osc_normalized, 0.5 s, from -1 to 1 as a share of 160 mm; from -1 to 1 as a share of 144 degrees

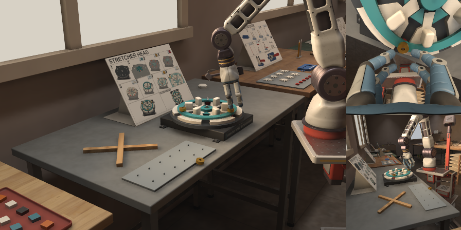R 638 -22 114, -23 2 -97, -7 -100 0, 32, tips 18 -24 147, 18 24 147, -18 24 147, -18 -24 147. Base. Camera 771 1427 584, 7 -94 -34, -100 -7 -2

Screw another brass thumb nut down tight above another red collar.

[0.047, -0.083, -0.002, -0.004, -0.002, 0.426, 0.49, 0.000, 0.000, 0.000, 0.000, 0.000, 0.000, 0.000, 0.000, 0.000, 0.000, 0.000, 0.000, 0.000, 0.000, 0.000]
